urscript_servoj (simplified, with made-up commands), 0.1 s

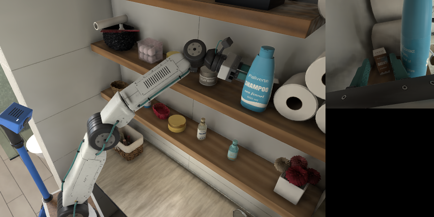R joints 15 22 39 126 -59 46, 884 -358 772, 50 -84 -20, -86 -51 0, 44. Camera 261 -733 1137, 44 67 -59, 83 -56 -2
servoj([0.2542, 0.3811, 0.6855, 2.2057, -1.0299, 0.8015])
rq_move(154)

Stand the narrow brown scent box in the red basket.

servoj([0.2748, 0.4143, 0.6465, 2.2238, -1.0171, 0.7844])
